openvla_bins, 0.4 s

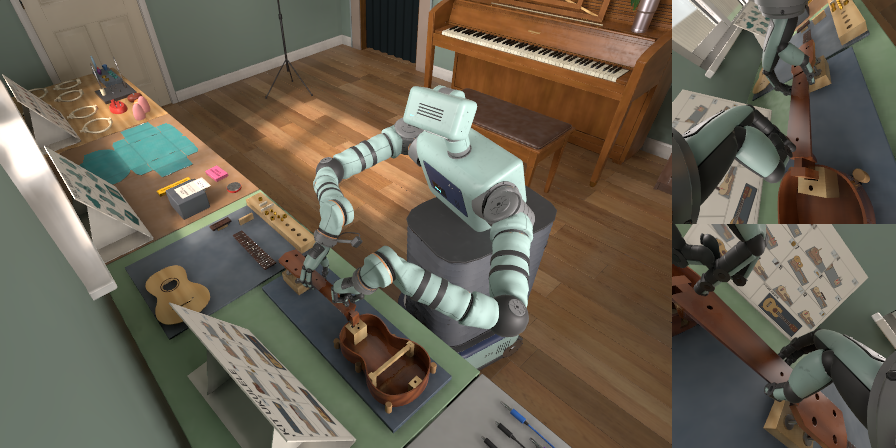R -51 156 1182, 7 77 63, -77 45 -45, 31, tips 12 17 104, 20 60 106, 6 60 105. L 28 203 1093, 7 74 66, 96 13 -24, 0, tips 18 -37 68, 15 -39 104, 5 -37 62. Base. Camera 1003, -7 -75 -66

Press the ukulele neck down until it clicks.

129 132 132 128 128 128 54 128 123 129 128 130 128 128 130 129 129 134 133 128 128 128 0 128 128 128 128 128 128 128 128 128 128 128 128
